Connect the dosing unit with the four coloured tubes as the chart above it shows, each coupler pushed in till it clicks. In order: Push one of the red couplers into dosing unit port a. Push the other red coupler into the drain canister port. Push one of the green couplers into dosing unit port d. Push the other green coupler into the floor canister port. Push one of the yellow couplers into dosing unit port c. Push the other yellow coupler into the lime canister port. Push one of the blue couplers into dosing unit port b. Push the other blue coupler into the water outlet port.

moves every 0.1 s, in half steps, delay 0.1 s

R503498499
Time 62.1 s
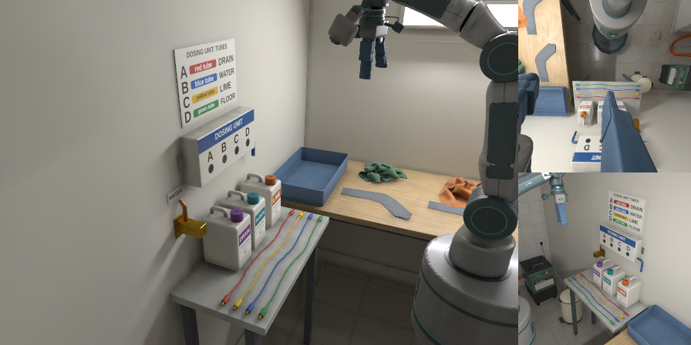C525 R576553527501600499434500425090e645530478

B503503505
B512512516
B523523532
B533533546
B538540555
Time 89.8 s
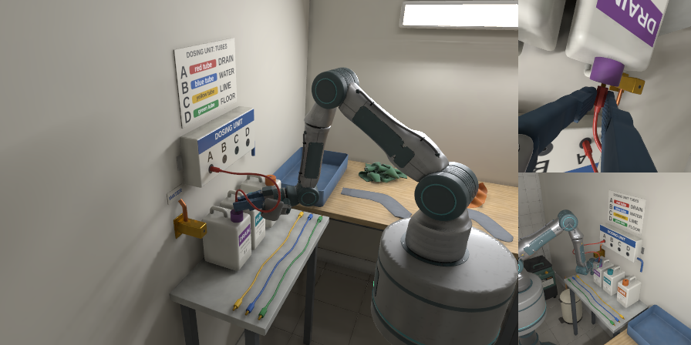C525 R476664533402521501499497400015e554557520

R501530498498500495500
R501534498
R501536498497502492500
R501532498497502492500
hold
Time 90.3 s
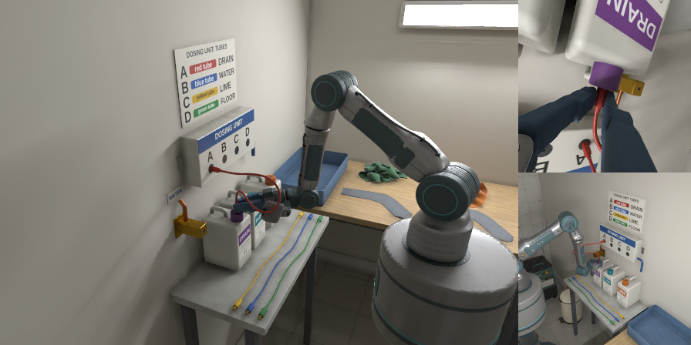C525 R476665533402520501499498400015e553559521

R501526498
R501516498498500495500
R504506497497500496500
R504496497
R504494497
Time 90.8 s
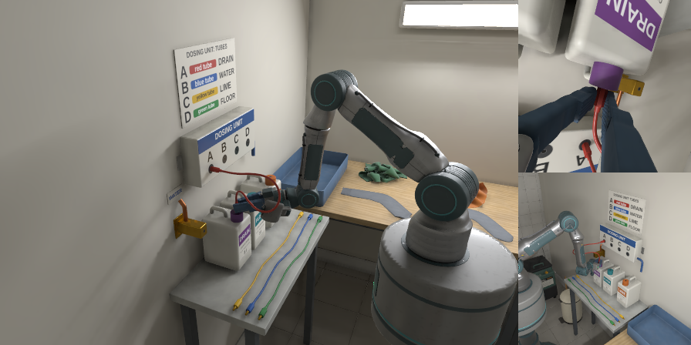C525 R476665533402521501499497400015e553559520

R504494497
hold
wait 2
R504494497501500503513
hold
hold
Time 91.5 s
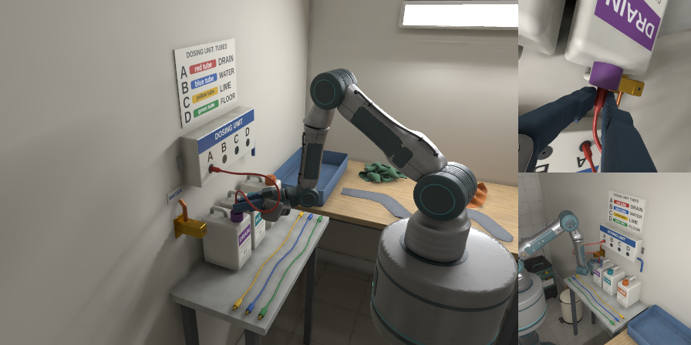C525 R476665533402522501499496400015e554558520

hold
hold
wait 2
R497494496503500504495
R493490497506500505500
R494492495506500505500
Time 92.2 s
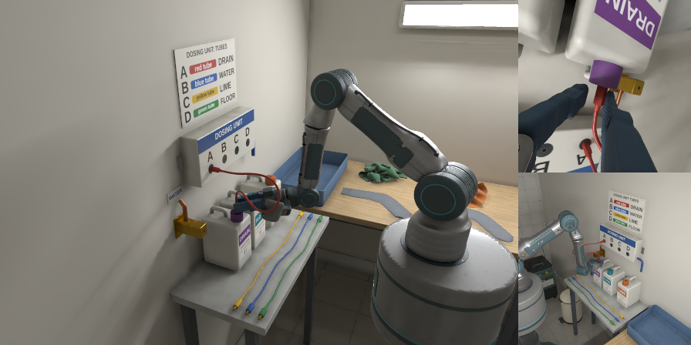C525 R476665533402520501499497400028e554558520

hold
hold
hold
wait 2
R500498500500500500477
R502498501
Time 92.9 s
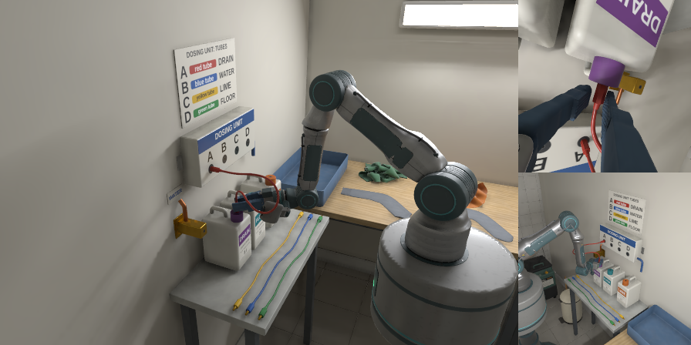C525 R475664533402518501499500400023e553559520

R502502501
R501506498
R501514498499500497500
R501522498500500496500
R501532498
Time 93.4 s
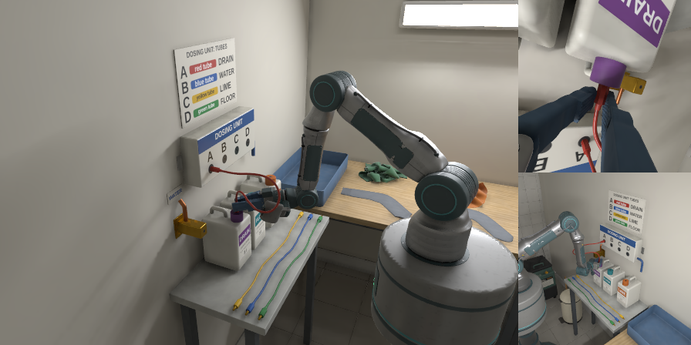C525 R475664533402518501499500400015e553559520

R499540497499500493500
R499544497
R499546497
R499548497
R499546497
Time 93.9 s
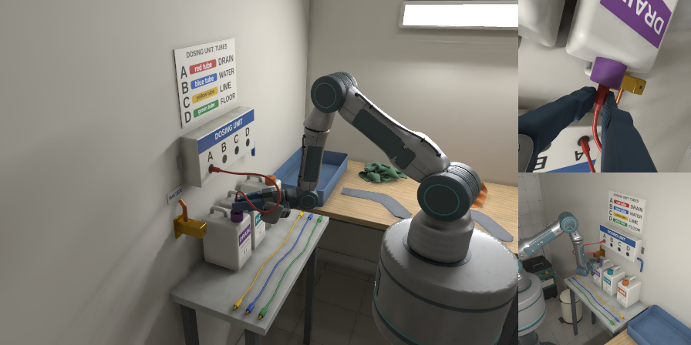C525 R475664533401517501499501400015e552560521

R501534498
R502520496496500494500
R502508496497502496500
R504498497
R504496497498500499500
